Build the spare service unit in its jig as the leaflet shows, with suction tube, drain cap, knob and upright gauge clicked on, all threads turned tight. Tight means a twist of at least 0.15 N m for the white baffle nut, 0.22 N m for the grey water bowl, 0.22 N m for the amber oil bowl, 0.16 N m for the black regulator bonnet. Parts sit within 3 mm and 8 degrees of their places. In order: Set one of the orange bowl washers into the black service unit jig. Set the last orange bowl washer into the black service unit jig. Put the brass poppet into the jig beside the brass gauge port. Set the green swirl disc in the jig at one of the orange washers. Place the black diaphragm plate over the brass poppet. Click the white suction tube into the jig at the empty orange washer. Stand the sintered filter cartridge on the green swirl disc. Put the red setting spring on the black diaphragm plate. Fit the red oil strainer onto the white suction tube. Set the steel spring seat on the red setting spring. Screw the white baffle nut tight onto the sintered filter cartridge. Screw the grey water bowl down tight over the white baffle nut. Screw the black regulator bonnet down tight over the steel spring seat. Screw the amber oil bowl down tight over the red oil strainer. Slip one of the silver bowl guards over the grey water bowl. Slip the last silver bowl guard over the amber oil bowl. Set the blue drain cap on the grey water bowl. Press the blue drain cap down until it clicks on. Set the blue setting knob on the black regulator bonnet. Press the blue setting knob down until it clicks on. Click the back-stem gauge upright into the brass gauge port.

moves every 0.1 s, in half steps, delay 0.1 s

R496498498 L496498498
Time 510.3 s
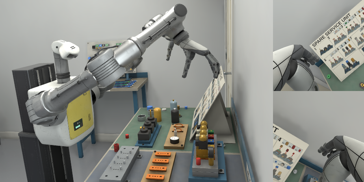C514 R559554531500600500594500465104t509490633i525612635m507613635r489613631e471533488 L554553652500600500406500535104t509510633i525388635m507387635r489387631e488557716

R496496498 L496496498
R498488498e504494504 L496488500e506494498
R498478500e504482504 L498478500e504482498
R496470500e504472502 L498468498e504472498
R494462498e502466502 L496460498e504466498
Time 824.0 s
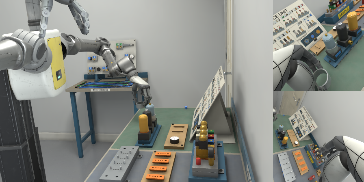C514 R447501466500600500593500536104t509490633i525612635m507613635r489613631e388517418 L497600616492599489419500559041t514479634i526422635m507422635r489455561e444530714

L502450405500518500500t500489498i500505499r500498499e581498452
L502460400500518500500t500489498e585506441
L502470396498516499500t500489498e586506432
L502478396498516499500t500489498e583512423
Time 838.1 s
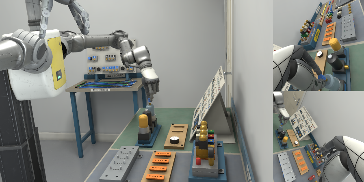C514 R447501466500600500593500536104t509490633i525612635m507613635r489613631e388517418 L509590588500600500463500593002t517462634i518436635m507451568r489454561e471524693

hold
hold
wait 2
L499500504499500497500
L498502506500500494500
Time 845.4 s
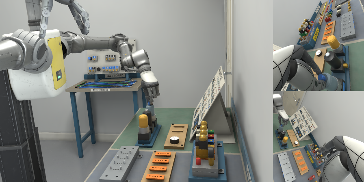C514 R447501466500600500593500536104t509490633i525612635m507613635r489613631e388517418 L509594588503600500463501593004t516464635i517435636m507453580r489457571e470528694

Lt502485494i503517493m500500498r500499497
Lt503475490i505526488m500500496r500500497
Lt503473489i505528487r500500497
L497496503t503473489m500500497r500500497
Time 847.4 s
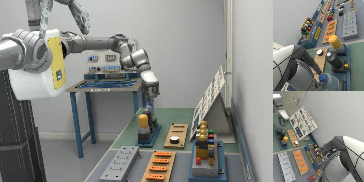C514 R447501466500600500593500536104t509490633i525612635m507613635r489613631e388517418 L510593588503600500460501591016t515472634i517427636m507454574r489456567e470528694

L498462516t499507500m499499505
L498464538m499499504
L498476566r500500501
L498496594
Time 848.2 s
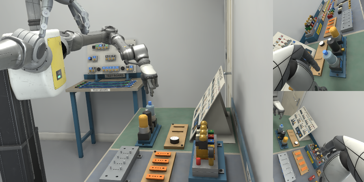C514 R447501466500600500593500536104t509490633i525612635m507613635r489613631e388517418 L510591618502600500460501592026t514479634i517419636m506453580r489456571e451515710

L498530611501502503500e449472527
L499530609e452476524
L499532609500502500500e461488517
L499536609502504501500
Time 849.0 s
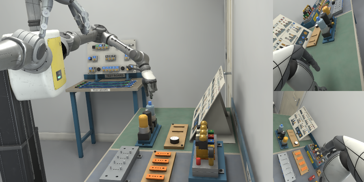C514 R447501466500600500593500536104t509490633i525612635m507613635r489613631e388517418 L510608663500600499463501593027t514479634i517419636m506453580r489456571e435514718

L498562549502502501500
L499550525
L499530508
L497512501
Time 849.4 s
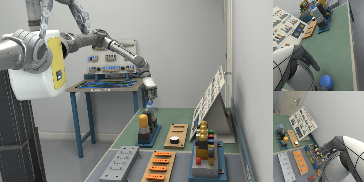C514 R447501466500600500593500536104t509490633i525612635m507613635r489613631e388517418 L510619670500600500464500593027t514479634i517419636m506453580r489456571e436520718

hold
hold
hold
L498512499e510504495
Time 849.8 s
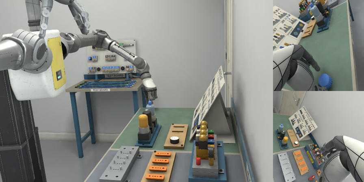C514 R447501466500600500593500536104t509490633i525612635m507613635r489613631e388517418 L510620670500600500464500593027t514479634i517419636m506453580r489456571e436520718

L499524497
L499524497
L498518499
L498510499
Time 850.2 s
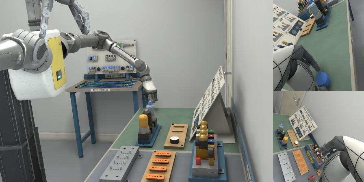C514 R447501466500600500593500536104t509490633i525612635m507613635r489613631e388517418 L510624669500600500464500593027t514479634i517419636m506453580r489456571e438522717

hold
L497498501
hold
Lt500498500i499502500
Lt501495500i500505500
Li500506500
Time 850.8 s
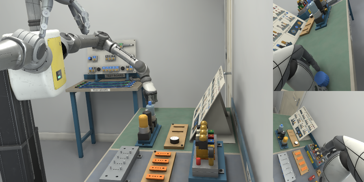C514 R447501466500600500593500536104t509490633i525612635m507613635r489613631e388517418 L510625669500600500464500593025t514478634i516420636m506453580r489456571e438523717

Lt501496500i500506500
Lt501496500i500506500
Li500506500
Li500504499
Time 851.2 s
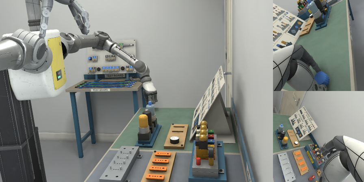C514 R447501466500600500593500536104t509490633i525612635m507613635r489613631e388517418 L510625669500600500464500593018t515474634i517426636m506453580r489456571e438523717

Lt501491498i501510497m500500498r500500498
Lt501484496i502516495m500500496r500500497
Lt501482495i502516495r500500497
L498494499t501482495i502517495m500500497r500500497
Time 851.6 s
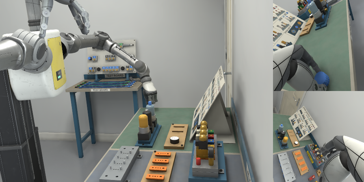C514 R447501466500600500593500536104t509490633i525612635m507613635r489613631e388517418 L510625669500600500464500593016t515473634i517428635m507453577r489456569e438523717

L499478497t501482495m500500497r500500497
L498456495t501483496m500500497r500500497
L495434479t501483496m500500497r500499497
L496422460t501483495m500500497r500499497
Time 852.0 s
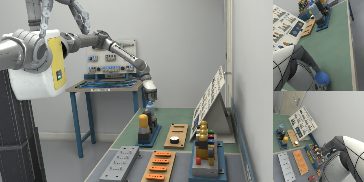C514 R447501466500600500593500536104t509490633i525612635m507613635r489613631e388517418 L510619668500600500464500593016t515472634i516428635m507453573r489456565e436518718

L497422437t501483495m500500497r500499497e503460497
L494430421t501483495m500500497e511464494
L493440412t501483496m500499497r500499498e519472490
L491448407t501483496
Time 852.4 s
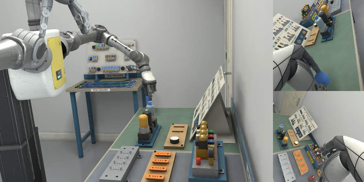C514 R447501466500600500593500536104t509490633i525612635m507613635r489613631e388517418 L509602652500600501464499593016t515472634i516428635m507453569r489455561e437510717

L493454401498500499500t501483496m500499499r500498499
L492460398t501483495
L492464398t501483495
L490468398t501483495
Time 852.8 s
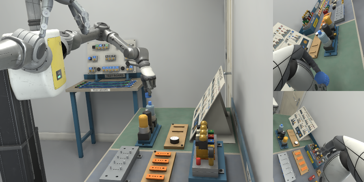C514 R447501466500600500593500536104t509490633i525612635m507613635r489613631e388517418 L508594633500600501464499593016t515472634i516428635m507452568r489453560e445510714

L491470396t501483496e558508467
L491472396t501483496e563512460
L493472396t500483496
L492474398t500483496
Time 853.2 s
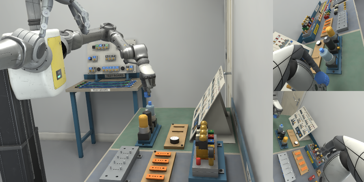C514 R447501466500600500593500536104t509490633i525612635m507613635r489613631e388517418 L507588611500600501464499593016t515472634i516428635m507452568r489453560e457513706

L492472398t500483496
L490476398t500482495
L491484396t500482495
L491494396t500483495
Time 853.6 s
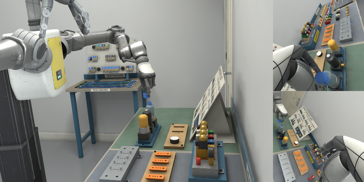C514 R447501466500600500593500536104t509490633i525612635m507613635r489613631e388517418 L505583589500600501464499593016t515472634i516428635m507452568r489453560e472518693

L493510407t500483496
L493526424t500483496e544538436
L494536455t500483496e524538460
L496532483t500483495
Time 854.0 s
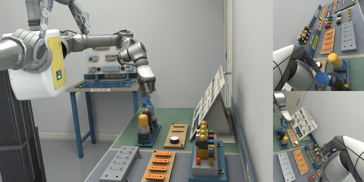C514 R447501466500600500593500536104t509490633i525612635m507613635r489613631e388517418 L504587570500600501464499593016t515472634i516428635m507452568r489453560e481526680

L496520499t500483495
L497508503t500483495
Lt500483496
Lt499483496
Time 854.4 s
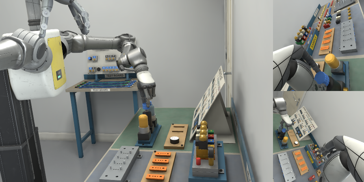C514 R447501466500600500593500536104t509490633i525612635m507613635r489613631e388517418 L504590569500600500464500593016t515472634i516428635m507452568r489453560e481528679

Lt499483496
L497502501499500497500t499483495
L497506503500500496500t499482495
L497510503t499482495
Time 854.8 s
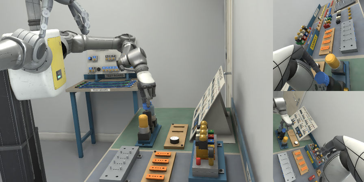C514 R447501466500600500593500536104t509490633i525612635m507613635r489613631e388517418 L504591568501600500464501593016t515472634i516428635m507452568r489453560e481530679

L497510503t499483496
L499506502t499483496i503518495
L499504502t499483496
L497504501t499482495i503517495
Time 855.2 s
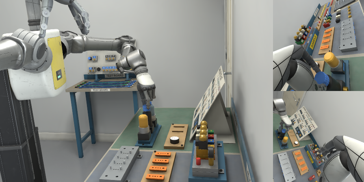C514 R447501466500600500593500536104t509490633i525612635m507613635r489613631e388517418 L504593569502600500464501593016t515473634i516429635m507452568r489453560e481531679

L497506501t499482495
Lt499482495
Lt499482495
Lt499482495
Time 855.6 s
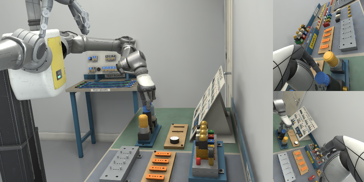C514 R447501466500600500593500536104t509490633i525612635m507613635r489613631e388517418 L504594569502600500464501593016t515473634i517429635m507452568r489453560e481532679

Lt499482495
Lt499487497i501513497
Lt500495499i501504499
Lt500501500i501500500
Li500499500
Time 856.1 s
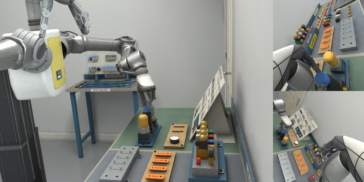C514 R447501466500600500593500536104t509490633i525612635m507613635r489613631e388517418 L504594568502600500464501593018t515474634i517427636m507452568r489453560e481532679

hold
Lt500501500i500499500
Lt499502500i500497500
Lt499503500
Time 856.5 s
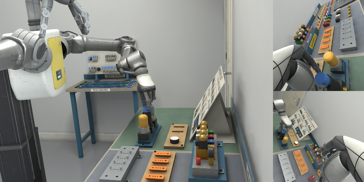C514 R447501466500600500593500536104t509490633i525612635m507613635r489613631e388517418 L504594568502600500464501593021t514476634i517426636m507452568r489453560e481532679

hold
Lt500501500i500498500m500501505r500502505
L497496503t500499500m500502508r500503507
L497484503m500502508r500503507
L499474504m500500506r500501506
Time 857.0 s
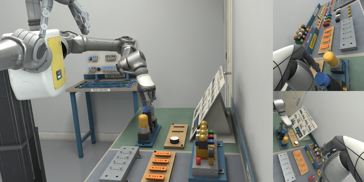C514 R447501466500600500593500536104t509490633i525612635m507613635r489613631e388517418 L504594569502600500464501593023t514477634i517423636m507454574r489456566e481531679

L499478502m500499504
hold
Lr500500501
Li499500500m500500501
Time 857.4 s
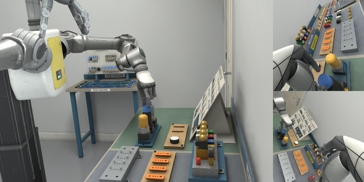C514 R447501466500600500593500536104t509490633i525612635m507613635r489613631e388517418 L504590569502600500464501593023t514477634i516422636m507453580r489456571e481529679

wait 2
Lt501497500i500504500
Lt501493500i500506500
Lt501490500i500506500
Lt501496500i500506500
Lt500497500i500506500
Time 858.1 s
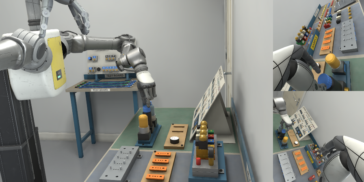C514 R447501466500600500593500536104t509490633i525612635m507613635r489613631e388517418 L504590569502600500464501593011t515468634i516428636m507453580r489456571e481529679

Lt500497499i501506498
Lt502482495i503518494m500500498r500500498
Lt500499500i500501500m500500501r500500501
Lt500498500i500501500m499500500r500500501
